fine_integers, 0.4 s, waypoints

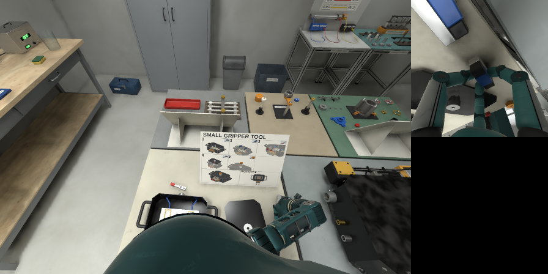R 204 -381 29, -19 11 -97, -98 -1 19, 22, tips 0 -17 148, 21 12 150, -14 8 147. Base. Head -12 52. Camera 104 -16 889, 60 -13 -79, -21 -98 0
20411,-38102,2928,21685,-21666,-3390,2172,0,-1651,14779,2119,1223,14968,-1429,825,14740,0,0,0,-2098,9069

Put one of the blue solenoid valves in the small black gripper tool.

20411,-38118,4238,21682,-21666,-3387,0,0,253,13739,-1384,-805,12479,1141,-696,12914,0,0,-1,-2126,9090
